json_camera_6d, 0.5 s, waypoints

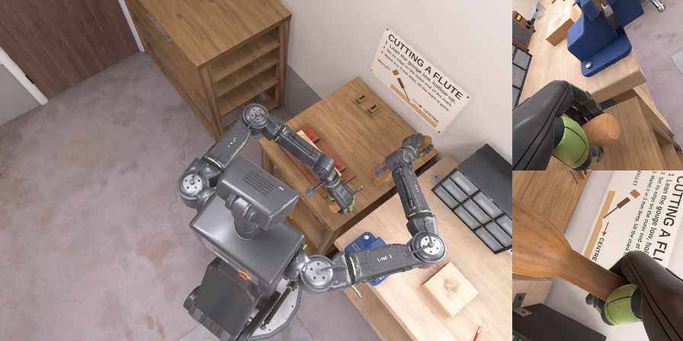R 609 -66 1349, 84 24 48, -5 -85 52, 0, tips 13 51 119, 21 43 122, 3 45 124, -12 47 122, -27 47 108. L 311 141 1429, 4 42 91, -74 -59 31, 31, tips -1 -21 122, 21 -66 125, 5 -69 125, -12 -71 122, -28 -66 109. Base. Camera 2278, -2 -42 -91
{"right": {"position": [0.609, -0.066, 1.349], "rotation": [-0.533, 0.460, 0.710, -0.045, -0.854, 0.518], "gripper": 0.000, "thumb": [0.013, 0.051, 0.119], "index": [0.021, 0.043, 0.122], "middle": [0.003, 0.045, 0.124], "ring": [-0.012, 0.047, 0.122], "little": [-0.027, 0.047, 0.108]}, "left": {"position": [0.311, 0.141, 1.429], "rotation": [-0.667, 0.687, -0.287, -0.744, -0.594, 0.306], "gripper": 0.031, "thumb": [-0.001, -0.021, 0.122], "index": [0.021, -0.066, 0.125], "middle": [0.005, -0.069, 0.125], "ring": [-0.012, -0.071, 0.122], "little": [-0.028, -0.066, 0.109]}, "base": [0.000, 0.000, 0.000]}

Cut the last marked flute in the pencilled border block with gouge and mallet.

{"right": {"position": [0.605, -0.064, 1.348], "rotation": [-0.525, 0.455, 0.719, -0.047, -0.859, 0.510], "gripper": 0.000, "thumb": [0.022, 0.079, 0.102], "index": [0.017, 0.014, 0.101], "middle": [0.005, 0.036, 0.117], "ring": [-0.012, 0.047, 0.122], "little": [-0.027, 0.047, 0.108]}, "left": {"position": [0.318, 0.149, 1.446], "rotation": [-0.684, 0.678, -0.268, -0.728, -0.614, 0.306], "gripper": 0.015, "thumb": [0.011, -0.058, 0.111], "index": [0.020, -0.047, 0.118], "middle": [0.005, -0.057, 0.121], "ring": [-0.011, -0.064, 0.120], "little": [-0.028, -0.066, 0.109]}, "base": [0.000, 0.000, 0.000]}
